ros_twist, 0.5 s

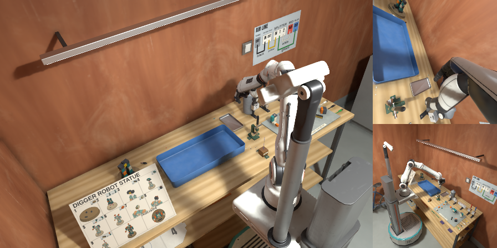R 577 -295 256, 15 -18 -97, 83 55 2, 39, tips 21 24 177, 21 108 178, 9 61 105, -14 57 94, -31 55 85. Base. Camera -339 650 1251, 66 -37 -65, -58 -81 -12

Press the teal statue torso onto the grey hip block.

twist: {linear: {x: -0.075, y: -0.300, z: -0.044}, angular: {x: 0.06, y: 0.03, z: -0.50}}
gripper: {position: 0.039}
thumb: {thumb_x: 0.000, thumb_y: 0.000, thumb_z: 0.000}
index: {index_x: 0.000, index_y: 0.000, index_z: 0.000}
middle: {middle_x: 0.000, middle_y: 0.000, middle_z: 0.000}
ring: {ring_x: 0.000, ring_y: 0.000, ring_z: 0.000}
little: {little_x: 0.000, little_y: 0.000, little_z: 0.000}
cmd_vel: {linear: {x: 0.000, y: 0.000}, angular: {z: 0.000}}
